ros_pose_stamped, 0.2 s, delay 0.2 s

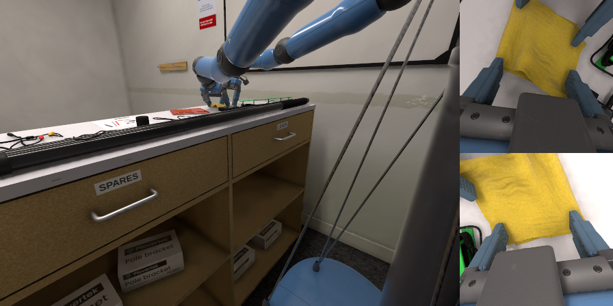R 739 -273 920, 4 29 -96, 99 -10 1, 91. L 719 -180 923, 23 -62 -75, -94 -33 -1, 92. Camera -40 567 1041, 64 -69 -34, -74 -67 -2
right_pose: {position: {x: 0.7395, y: -0.2734, z: 0.9196}, orientation: {x: -0.734, y: -0.663, z: -0.115, w: 0.096}}
right_gripper: {position: 0.0913}
left_pose: {position: {x: 0.7191, y: -0.1805, z: 0.9230}, orientation: {x: 0.762, y: -0.543, z: 0.293, w: 0.199}}
left_gripper: {position: 0.0922}

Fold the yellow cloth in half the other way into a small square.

right_pose: {position: {x: 0.7320, y: -0.2726, z: 0.9197}, orientation: {x: -0.726, y: -0.669, z: -0.144, w: 0.064}}
right_gripper: {position: 0.0755}
left_pose: {position: {x: 0.7291, y: -0.1782, z: 0.9191}, orientation: {x: 0.764, y: -0.542, z: 0.284, w: 0.206}}
left_gripper: {position: 0.0891}
